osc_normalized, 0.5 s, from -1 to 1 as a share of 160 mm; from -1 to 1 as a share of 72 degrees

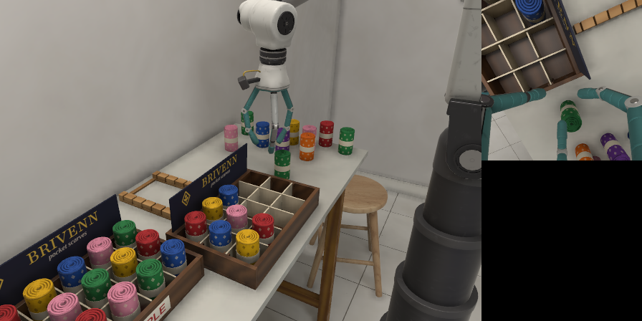R 427 -124 136, 4 -2 -100, 60 -80 4, 54, tips 0 -33 199, 28 17 200, -29 17 199. Base. Camera 28 640 531, 48 -75 -46, -85 -53 -2

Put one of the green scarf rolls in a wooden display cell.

[-0.024, -0.314, -0.183, 0.016, 0.020, -0.186, 0.39, 0.000, 0.000, 0.000, 0.000, 0.000, 0.000, 0.000, 0.000, 0.000, 0.000, 0.000, 0.000]
